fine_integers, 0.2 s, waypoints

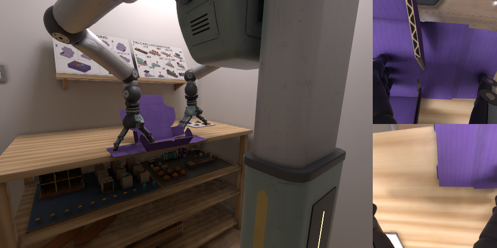R 572 -255 834, 0 -9 -100, 1 100 -9, 126, tips 0 -102 125, 23 101 129, 0 101 129, -23 102 129. L 505 132 812, 0 0 -100, 1 100 0, 126, tips 0 84 140, 23 -82 142, 0 -82 142, -23 -82 142. Base. Camera -278 398 1059, 80 -57 -18, -58 -82 1
57184,-25525,83370,-82,-31383,1403,12610,0,-10180,12501,2303,10124,12928,0,10108,12938,-2303,10227,12865,50494,13208,81238,-230,-31411,46,12610,0,8369,14034,2303,-8236,14173,0,-8238,14170,-2303,-8211,14158,0,0,0

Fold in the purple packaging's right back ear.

54393,-24254,84047,55,-31315,397,12610,0,-10215,12466,2303,10270,12795,0,10213,12850,-2303,10203,12760,50335,13406,80302,-210,-31355,5,12610,0,8388,14039,2303,-8275,14169,0,-8275,14166,-2303,-8180,14132,-3,12,2
